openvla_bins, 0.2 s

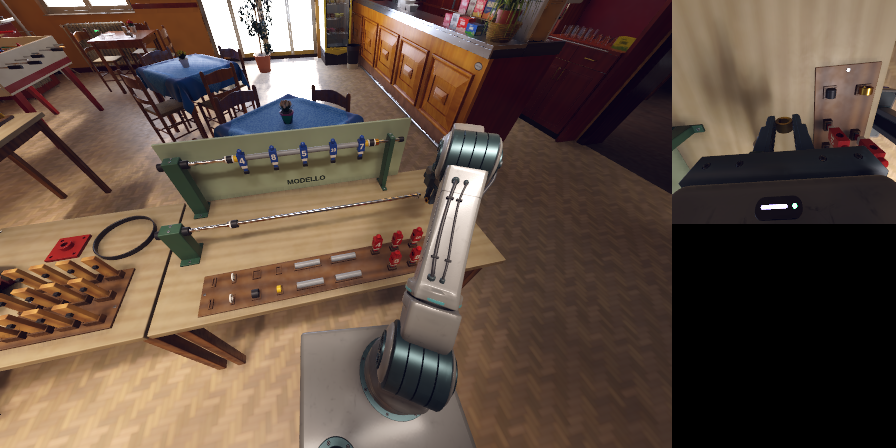R 374 -102 896, 0 66 76, 22 74 -64, 23. Base. Camera 765, 0 -65 -76

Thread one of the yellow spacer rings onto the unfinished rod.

125 114 141 128 128 128 0 128 128 128
